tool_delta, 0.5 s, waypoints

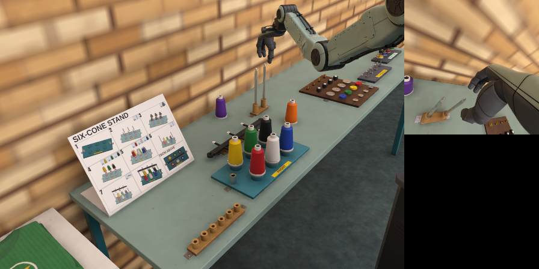R 263 564 1606, -3 100 7, -30 -8 95, 56, tips 20 19 149, 30 94 150, 8 94 150, -13 49 80. Base. Camera 1667, -3 52 86, 100 7 0

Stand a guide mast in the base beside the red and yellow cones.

R498509500498500500499t500501500i500500500m500500500r500500500 B500500500
